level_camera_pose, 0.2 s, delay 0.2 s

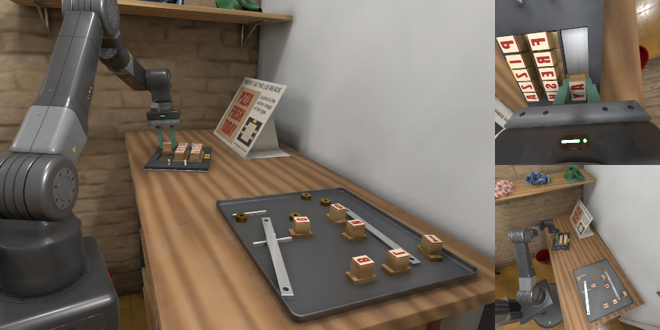R -268 318 1183, 9 100 0, -100 9 -4, 29. Base. Camera 365, 1 31 95, 100 -5 0
R433580546509600500400509496029 B500500500

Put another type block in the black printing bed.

R433581546505600500400505496019
